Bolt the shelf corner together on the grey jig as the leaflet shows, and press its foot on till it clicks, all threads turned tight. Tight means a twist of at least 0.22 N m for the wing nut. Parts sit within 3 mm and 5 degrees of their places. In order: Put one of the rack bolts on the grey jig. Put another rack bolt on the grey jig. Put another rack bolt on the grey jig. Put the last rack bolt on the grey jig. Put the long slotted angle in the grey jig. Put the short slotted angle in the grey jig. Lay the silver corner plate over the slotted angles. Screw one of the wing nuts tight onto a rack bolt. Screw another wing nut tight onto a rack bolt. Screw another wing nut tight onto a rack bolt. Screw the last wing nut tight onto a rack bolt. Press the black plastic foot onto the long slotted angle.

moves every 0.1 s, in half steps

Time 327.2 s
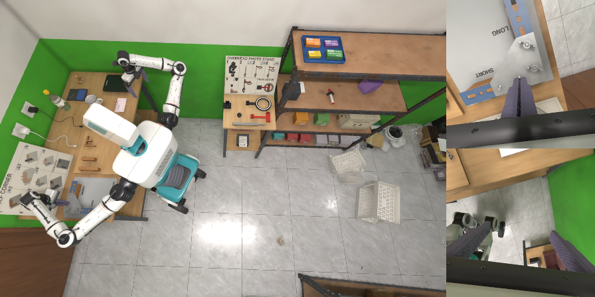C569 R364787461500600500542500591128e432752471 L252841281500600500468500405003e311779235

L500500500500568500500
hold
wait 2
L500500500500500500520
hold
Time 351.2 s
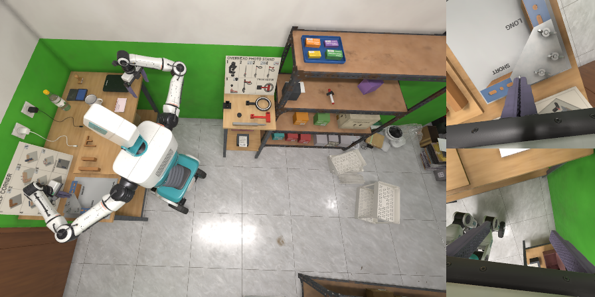C569 R364787461500600500542500591128e432752471 L253840294500600500458500409003e306781241

L500500500500568500500
L500500500500524500500
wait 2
L500500500500500500524
hold
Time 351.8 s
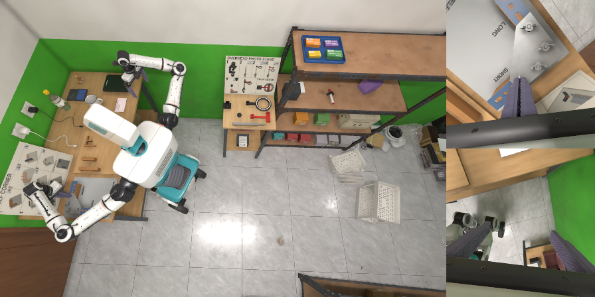C569 R364787461500600500542500591128e432752471 L253840294500600500440500420003e306781241

hold
hold
hold
hold
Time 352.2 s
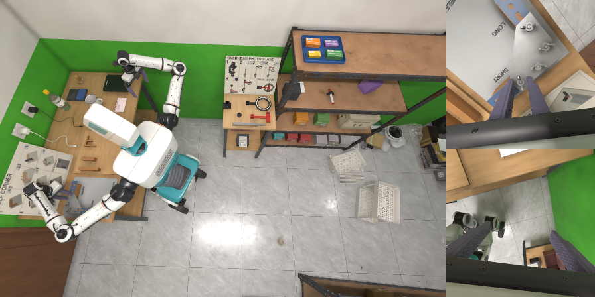C569 R364787461500600500542500591128e432752471 L253840294500600500440500420027e306781241

L500498500500492500500
L500488500500450500500
L500480500500406500500
L500484500500386500500e498492501
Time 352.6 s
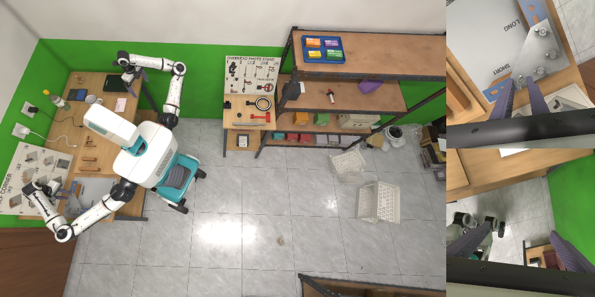C569 R364787461500600500542500591128e432752471 L253838294500600500473500404027e306781241

L500494500500382500500e500494500
L500500500500382500500
L500502500500382500500
L500500500500382500500
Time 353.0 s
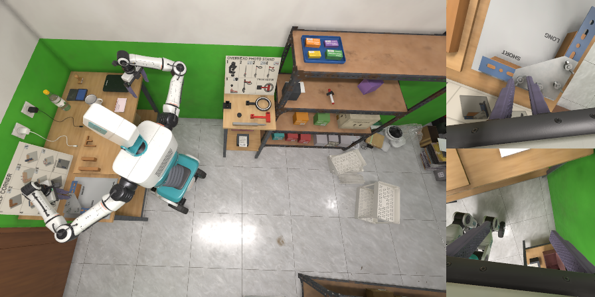C569 R364787461500600500542500591128e432752471 L253837294500600500559500419027e306781241

L500500500500384500500
L500500500500384500500e498496501
L500500500500382500500
L500500500500382500500
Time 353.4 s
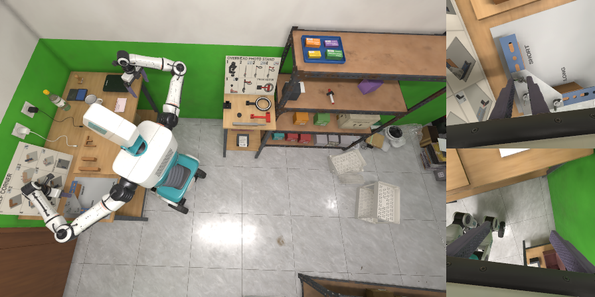C569 R364787461500600500542500591128e432752471 L253837294499600500600501495027e306781241

L500502500500382497500
L500500500502382499500
L500500500500382500500e498498501
L500500500500382500500
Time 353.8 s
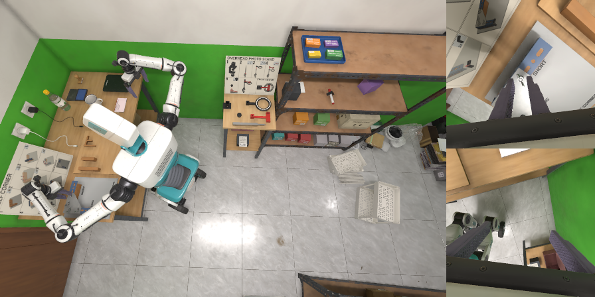C569 R364787461500600500542500591128e432752471 L253837294500600500566500575027e306781241

L500500500500382500500
L500500500500382500500
L500500500500384500500e498496501
L500500500502384499500
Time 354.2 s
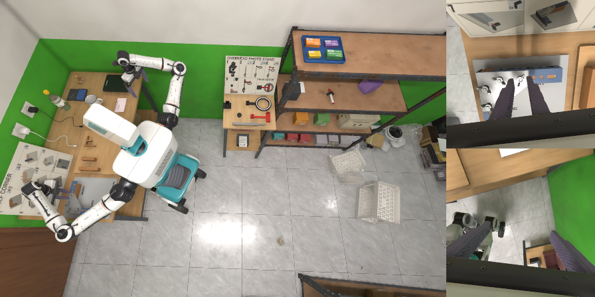C569 R364787461500600500542500591128e432752471 L253837294500600500483500599027e306781242

L500498500502382499500
L500500500500382500500
L500500500500382500500
L500500500500382500500e498496501
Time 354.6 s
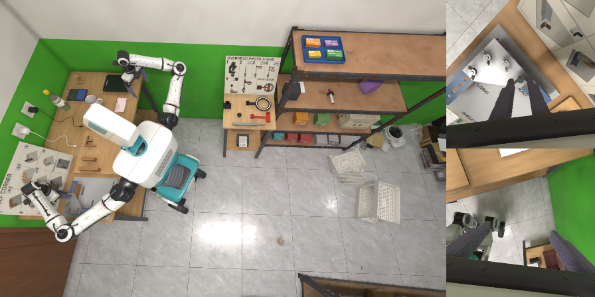C569 R364787461500600500542500591128e432752471 L253837294500600500413500549027e306782242

L500502500500382500500
L500502500500382500500
L500506500500392500500
L500512500500432500500
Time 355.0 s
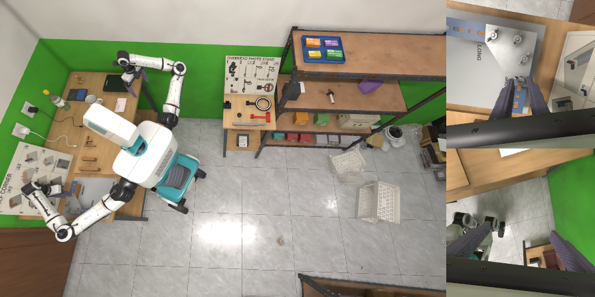C569 R364787461500600500542500591128e432752471 L253838294500600500407500465027e306782242

L500516500500476500473
L500512500
hold
hold
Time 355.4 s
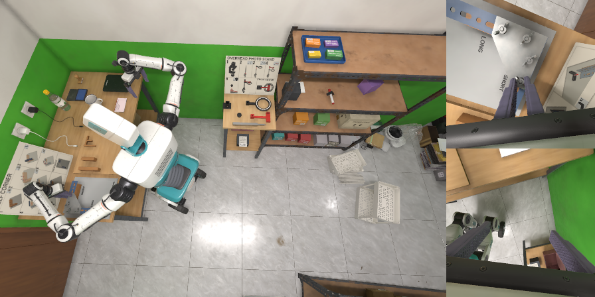C569 R364787461500600500542500591128e432752471 L253840294500600500411500455006e306783242

hold
hold
L500500500500508500500
L500500500500550500500
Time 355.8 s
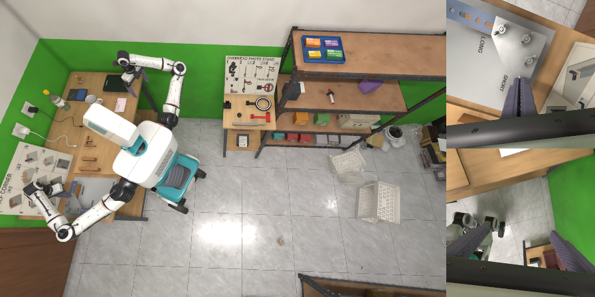C569 R364787461500600500542500591128e432752471 L253840294500600500410500457003e306783242

L500500500500594500500
L500500500500614500500e502490496
L500500500500618500500
L500500500500618500500
